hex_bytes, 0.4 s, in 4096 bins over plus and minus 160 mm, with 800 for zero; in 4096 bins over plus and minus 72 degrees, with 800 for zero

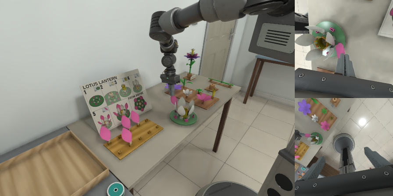R 594 9 928, 0 100 0, 99 0 16, 110. L 154 496 946, 14 98 -15, -65 20 74, 1. Base. Camera 623, 0 49 87, 100 0 0

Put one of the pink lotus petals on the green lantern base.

8008008008008008000007FE801817800800800FFE800800800
